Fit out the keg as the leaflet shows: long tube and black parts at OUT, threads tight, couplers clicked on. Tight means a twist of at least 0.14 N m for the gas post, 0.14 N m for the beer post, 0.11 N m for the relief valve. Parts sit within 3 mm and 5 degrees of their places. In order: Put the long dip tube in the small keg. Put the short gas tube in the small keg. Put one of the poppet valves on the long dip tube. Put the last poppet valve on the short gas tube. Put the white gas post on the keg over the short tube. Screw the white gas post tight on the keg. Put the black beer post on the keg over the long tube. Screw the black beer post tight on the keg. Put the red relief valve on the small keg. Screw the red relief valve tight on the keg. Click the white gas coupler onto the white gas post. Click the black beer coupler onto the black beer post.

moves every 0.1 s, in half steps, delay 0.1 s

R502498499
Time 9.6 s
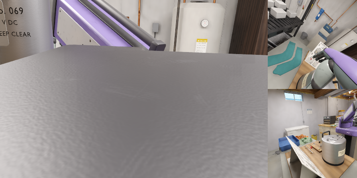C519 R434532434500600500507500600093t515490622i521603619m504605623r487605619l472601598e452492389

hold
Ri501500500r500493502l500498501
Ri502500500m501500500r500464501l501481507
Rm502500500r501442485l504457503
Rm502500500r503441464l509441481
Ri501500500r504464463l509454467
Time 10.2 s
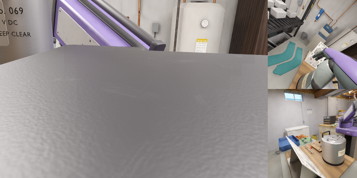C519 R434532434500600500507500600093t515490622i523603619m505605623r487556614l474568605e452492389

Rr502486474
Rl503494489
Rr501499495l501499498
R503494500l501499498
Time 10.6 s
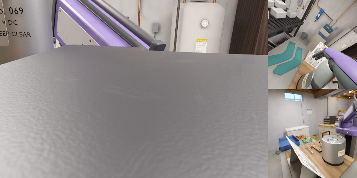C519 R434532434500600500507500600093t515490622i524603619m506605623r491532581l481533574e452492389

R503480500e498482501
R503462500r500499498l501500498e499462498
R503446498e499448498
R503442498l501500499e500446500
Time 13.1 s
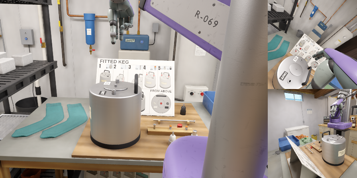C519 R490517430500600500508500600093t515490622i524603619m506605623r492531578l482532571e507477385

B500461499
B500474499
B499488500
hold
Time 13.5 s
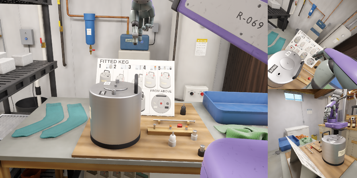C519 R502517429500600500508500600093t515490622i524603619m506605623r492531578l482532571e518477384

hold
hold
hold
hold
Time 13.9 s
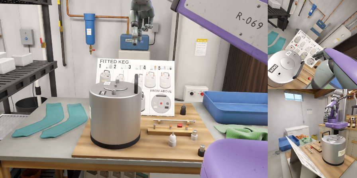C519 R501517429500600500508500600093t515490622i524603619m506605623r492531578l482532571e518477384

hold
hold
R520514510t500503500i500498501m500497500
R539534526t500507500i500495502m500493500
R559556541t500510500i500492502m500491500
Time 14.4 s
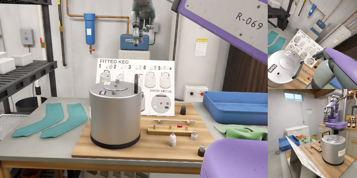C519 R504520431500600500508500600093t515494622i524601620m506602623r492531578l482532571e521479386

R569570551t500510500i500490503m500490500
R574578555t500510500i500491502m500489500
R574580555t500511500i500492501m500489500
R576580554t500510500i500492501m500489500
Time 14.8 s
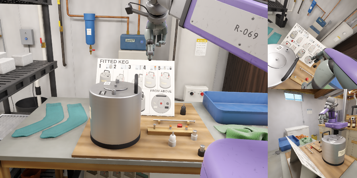C519 R518535442500600499508501600067t515507622i524589623m506588623r492531578l482532571e533491394

R576580554t500508500i500491500m500489500
R578580552t500506500i500490500m500489500
R579580551501500502500t500505500i500490500m500489500
R581580547504498509500t500506500i500490500m500490500
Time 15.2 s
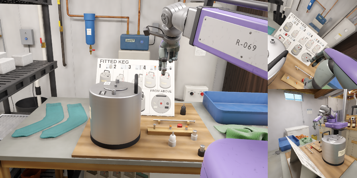C519 R532551452500600499507501600045t515516622i524577623m506574623r492531578l482532571e545504402

R584582548509496519500t500506500i500490500m500495500
R586582547512496526500t500507500i500494500m500494500
R586582547511496532500t500507500i500494500
R583582543511494536500t500509500i500496500
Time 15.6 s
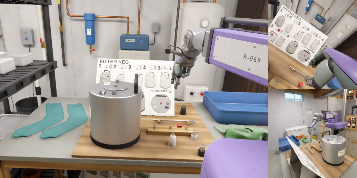C519 R548568462484599504505497600028t515524622i524567623m506566623r492531578l482532571e564520408

R585584542513494538500t500505500
R587586541513494538500m500499500
R584586540511494536500t500505498i499497499m500497499r500500499l501500499
R579592537510496535500t500502500i500499500m501500500l501500500
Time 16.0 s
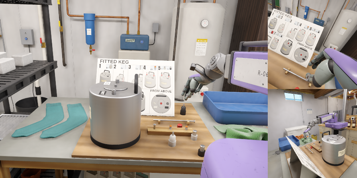C519 R563585471459591509501490600019t515530622i524563623m506564623r492531578l482532570e586539414

R571594533510496530500i500501500m500501500
R552586521508498524500l500500501
R531566512505498516500
R512538503
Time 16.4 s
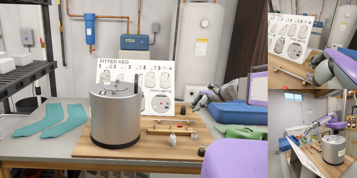C519 R573601476444582513501486599019t515531622i524564623m506564623r492531578l482532571e601558419

hold
R502500499500500500500
hold
hold
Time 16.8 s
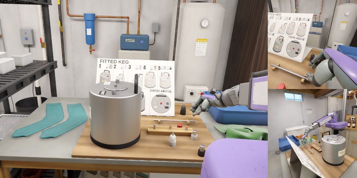C519 R574603476443581513501485599019t515531622i524564623m506564623r492531578l482532571e602560419

R498512494
R499526491
R500538493
R502540496
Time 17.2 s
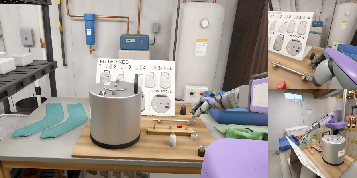C519 R573608475443581513501485599019t515531622i524564623m506564623r492531578l482532571e601564419

R502540499
R502534499
R500520497
R500506497
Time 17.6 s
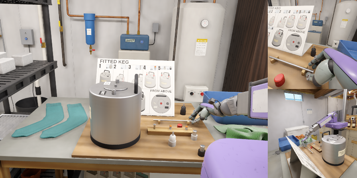C519 R573615475443581513501485599019t515531622i524564623m506564623r492531578l482532571e601570419

hold
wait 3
R502496499
hold
hold
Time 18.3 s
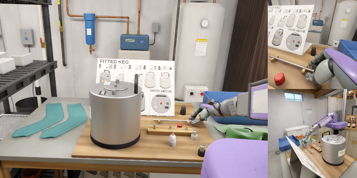C519 R573615475443581513501486599019t515531622i524564623m506564623r492531578l482532571e601570419

R502498499
hold
hold
R502500499503500500500
R502502499
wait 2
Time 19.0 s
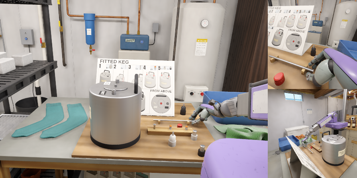C519 R573615475443581513501484599019t515531622i524564623m506564623r492531578l482532571e602570418

hold
Rt500505500i500495499m500497500
Rt500506500i500493499m500495500
Rt500506500i500495499m500495500
Rt500505500m500495500
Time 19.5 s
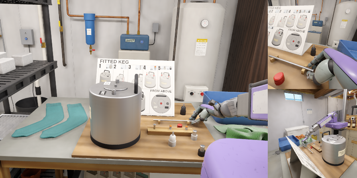C519 R573615475443581513501484599009t515536622i524559622m506560623r492531578l482532571e602570418

Rt500505500i500497499m500495500
Rt500501500i500496499m500499500
hold
Rt500505498i500502501m500497499l501500500
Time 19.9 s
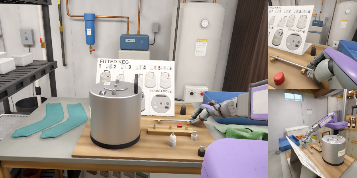C519 R573615475443581513501484599006t515537623i524556621m506558623r492531578l482532571e602570418

Rt501511495i499501500m500494497r500499497l501500498
Rt501515493i499497499m500492496r500499496l502499496
Rt501513494i499494498r500499496
Rt501512496r500499496l502499496
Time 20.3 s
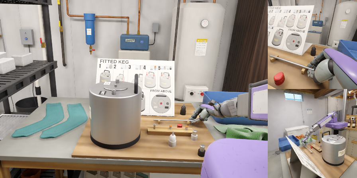C519 R573615475443581513501484599002t515540621i524558622m507557623r492530575l483531567e602570418

Rr500499496l502499496
R499488498500498500500r500499496l501499496
R497468500500496500500t502512495m499493497r500499496l501499496
R492444499500494500500r500499496l501500497
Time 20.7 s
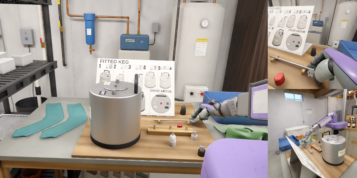C519 R573613475443581513500484599002t515540622i524557622m507557623r492529570l483530562e602568419

R483422500499492498500r500499496
R470410500497492500500r500499496l500501498
R460406502496492501500
R448408500494490499500
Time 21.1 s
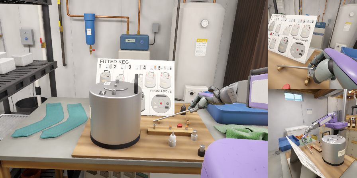C519 R568596475443581508495486599000t515541621i524557622m506555622r492528567l483530558e598554420

R438412500495492496500i498494498m499496498r499500497l500501499
R428420500496494491500
R418428500495496484500t503509497i498492498m500499500r500501498
R415438502496496474500t504507497i499492498m500497499r500501498l501500500
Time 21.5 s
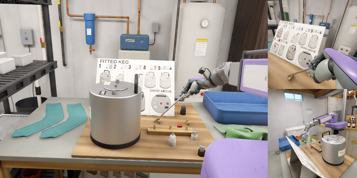C519 R554581475448585502489491599000t514543621i523558622m506553621r492528565l483531557e586538422

R418448500498498467500
R424452501499498461500t504508497m500497499
R426450500501498460500
R428442500501500460500t504510497i498493498
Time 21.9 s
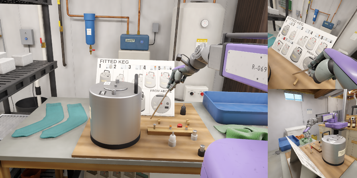C519 R539572476471596500486495599000t514542621i524556622m506550620r492529564l483531557e566525424

R428432500501500460500
R437430499500500463500
R448436500500500470500
R467454499500500480500
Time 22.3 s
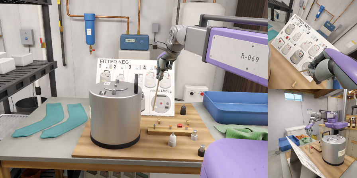C519 R527559476496600501486499599000t516542621i523556621m506550620r492529564l483531557e545511425

Rt502510496i499493498m500498500
R499494498
Rt501506498i499495498m500500501
hold
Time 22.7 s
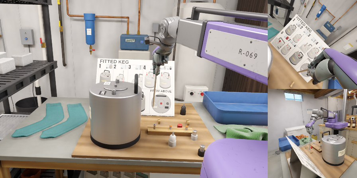C519 R525556476500600501486499599000t516542622i523555621m506549621r492529564l483531557e542509425

Rm500500499
Rt501507497m500499499
hold
hold
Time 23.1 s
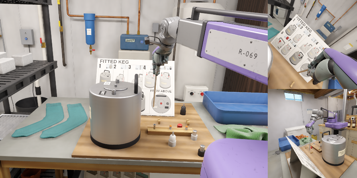C519 R525557476500600501486499599000t516542622i523556621m506549620r492529564l483531557e542509425

hold
R494474495
R484446492
R469416488
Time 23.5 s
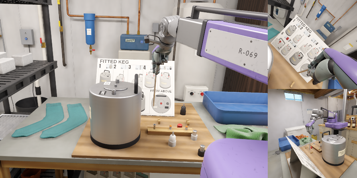C519 R524552475500600501486499599000t516542622i523556621m506549620r492529564l483531557e541505424

R457402482
R448396473
R445396466t501508497i499494498m500499499
R443400460t501510497m500498499
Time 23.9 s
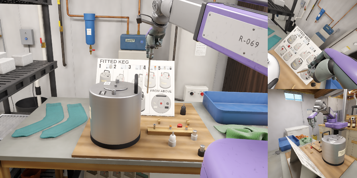C519 R514533471500600501486499599000t516542622i523556621m506549620r492529564l483531557e533489421

R442406453t501511496i499493498m500497499
R440412445
R439418436
R439428423
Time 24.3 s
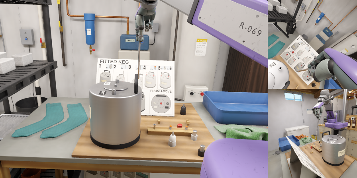C519 R502515460500600501486499599000t515543622i524555621m506548620r492529564l483531557e522474413

R439440416497500500500
R441456409490500500500
R444472402483500500500
R450496398477502502500
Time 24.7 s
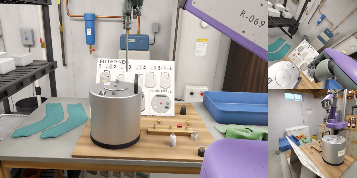C519 R490506443500600496486504599000t515543622i524554621m506548620r492529564l483531557e512465400

R457516403474502502500
R472524431478502501500
R487522462486500501500
R498520484491500501500
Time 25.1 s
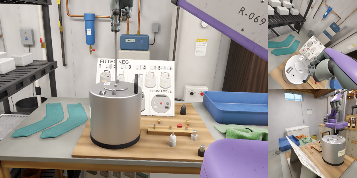C519 R483509428499599483488517598000t515543622i524554621m506548620r492529564l483531557e507466393

R499516488m500497498
R499512491496500501500
R500510493
hold
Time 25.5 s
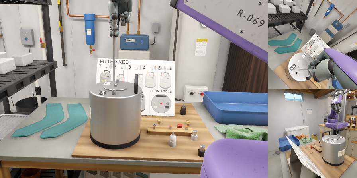C519 R483512426499598480487520597000t515543622i524554621m506548620r492529564l483531557e507468393

R503502498
hold
hold
R502498499497500500500
hold
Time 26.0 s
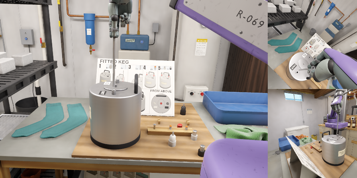C519 R483513426499598479487520597000t515543622i524554621m506548620r492529564l483531557e507468393

R502498499494500499500
R503498500492500499500
R501498502492500499500
R501498502492500499500
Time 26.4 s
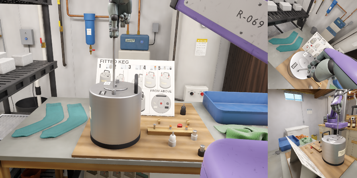C519 R482513426500597475488525596000t515543622i524554621m506548620r492529564l483531557e506468395

hold
R503498500494500499500
hold
hold
